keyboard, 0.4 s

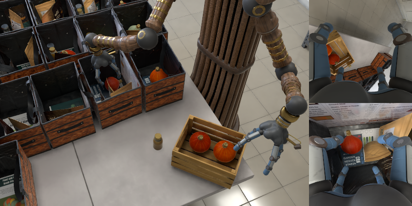R -287 1602 1478, 24 97 -6, -45 6 -89, 138, tips 0 -79 179, 79 0 179, 0 79 179, -79 0 179. L 465 1336 752, -44 84 -32, 14 -29 -95, 195, tips 0 110 179, 110 0 179, 0 -110 179, -110 0 179. Camera 1793, 0 79 61, 100 -1 0

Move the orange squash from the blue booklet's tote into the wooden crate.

R> f34 w1 L> f34
